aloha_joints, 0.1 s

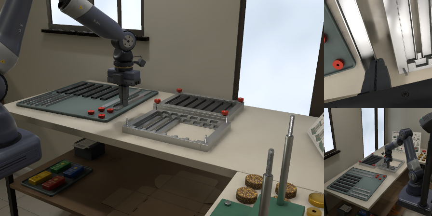R joints 29 34 90 0 56 -31, 446 -209 84, 0 1 -100, 3 -100 -1, 1. Torso joints 511. Base. Camera -505 -889 445, 83 46 -31, 49 -87 1
[0.499, 0.599, 1.577, 0.005, 0.972, -0.534, 0.01, 0.511, 0.000, 0.000, 0.000]

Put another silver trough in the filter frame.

[0.606, 0.660, 1.473, 0.004, 1.014, -0.634, 0.00, 0.511, 0.000, 0.000, 0.000]
